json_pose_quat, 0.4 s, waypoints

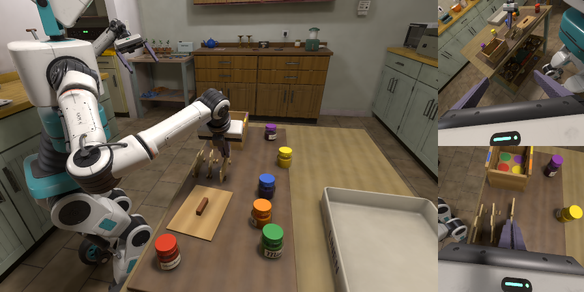R 394 -460 90, 41 32 -85, 62 -78 0, 4. L 421 181 297, 9 -76 -65, -97 7 -22, 128. Base. Camera -61 -994 503, 55 69 -48, 77 -63 -2
{"right": {"position": [0.394, -0.460, 0.090], "rotation": [0.088, -0.908, -0.319, -0.258], "gripper": 0.004}, "left": {"position": [0.421, 0.181, 0.297], "rotation": [0.228, 0.584, -0.695, 0.351], "gripper": 0.128}, "base": [0.000, 0.000, 0.000]}

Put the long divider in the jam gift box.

{"right": {"position": [0.421, -0.433, 0.164], "rotation": [0.088, -0.908, -0.319, -0.259], "gripper": 0.000}}
